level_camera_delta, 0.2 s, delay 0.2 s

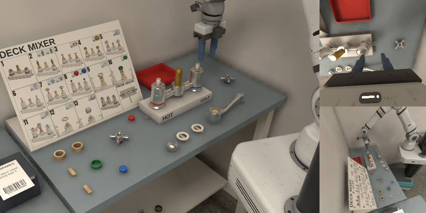R 190 566 1158, 0 100 -1, 76 1 65, 48. Camera 725, 2 57 82, 100 -4 0

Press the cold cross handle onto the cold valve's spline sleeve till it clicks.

R565555551500498500501
